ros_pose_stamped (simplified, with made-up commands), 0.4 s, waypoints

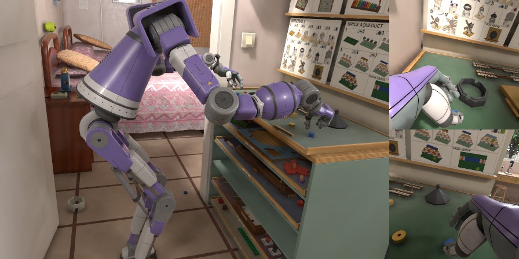R 617 -317 860, 16 43 -89, 99 -5 15, 33, tips 15 22 125, 23 70 126, 6 71 125, -10 41 65. L 569 293 867, 18 -68 -71, -97 -26 0, 28, tips 15 -25 125, 24 -68 125, 7 -68 125, -10 -40 66. Base. Camera -161 -1262 1235, 29 89 -35, 96 -29 5
right_pose: {position: {x: 0.6166, y: -0.3165, z: 0.8595}, orientation: {x: -0.694, y: -0.680, z: -0.213, w: 0.102}}
right_gripper: {position: 0.0333}
right_thumb: {thumb_x: 0.0151, thumb_y: 0.0224, thumb_z: 0.1249}
right_index: {index_x: 0.0231, index_y: 0.0703, index_z: 0.1257}
right_middle: {middle_x: 0.0060, middle_y: 0.0711, middle_z: 0.1253}
right_ring: {ring_x: -0.0099, ring_y: 0.0406, ring_z: 0.0655}
left_pose: {position: {x: 0.5693, y: 0.2929, z: 0.8670}, orientation: {x: 0.734, y: -0.562, z: 0.302, w: 0.230}}
left_gripper: {position: 0.0276}
left_thumb: {thumb_x: 0.0145, thumb_y: -0.0253, thumb_z: 0.1246}
left_index: {index_x: 0.0238, index_y: -0.0678, index_z: 0.1251}
left_middle: {middle_x: 0.0066, middle_y: -0.0680, middle_z: 0.1250}
left_ring: {ring_x: -0.0100, ring_y: -0.0399, ring_z: 0.0655}
base: {forward: 0.0000, left: 0.0000, turn_left: 0.000}

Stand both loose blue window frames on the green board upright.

right_pose: {position: {x: 0.6163, y: -0.3160, z: 0.8610}, orientation: {x: -0.808, y: -0.484, z: -0.308, w: 0.133}}
right_gripper: {position: 0.0329}
right_thumb: {thumb_x: 0.0153, thumb_y: 0.0222, thumb_z: 0.1249}
right_middle: {middle_x: 0.0069, middle_y: 0.0705, middle_z: 0.1253}
right_ring: {ring_x: -0.0099, ring_y: 0.0397, ring_z: 0.0662}
left_pose: {position: {x: 0.5697, y: 0.2921, z: 0.8665}, orientation: {x: 0.734, y: -0.562, z: 0.304, w: 0.232}}
left_thumb: {thumb_x: 0.0146, thumb_y: -0.0252, thumb_z: 0.1246}
left_index: {index_x: 0.0238, index_y: -0.0679, index_z: 0.1251}
left_middle: {middle_x: 0.0066, middle_y: -0.0679, middle_z: 0.1250}
left_ring: {ring_x: -0.0100, ring_y: -0.0399, ring_z: 0.0657}
base: {forward: -0.0001, left: 0.0002, turn_left: -0.001}
